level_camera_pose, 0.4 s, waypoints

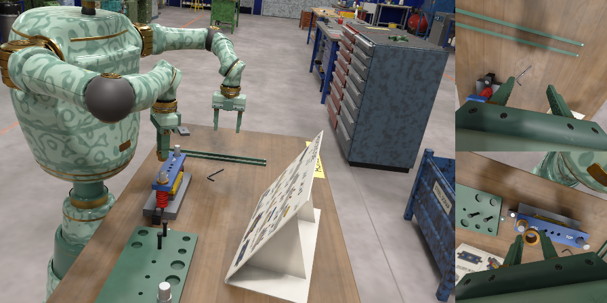R -141 476 1012, 0 100 -1, -41 1 91, 33. L 41 499 1290, 0 100 -1, 100 0 -10, 66. Base. Camera 663, 4 42 91, 100 -9 0
R465619503500600499459501591033 L510625572500600499600500490066 B500500500

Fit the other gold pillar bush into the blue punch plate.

R470620542499600499459500591023
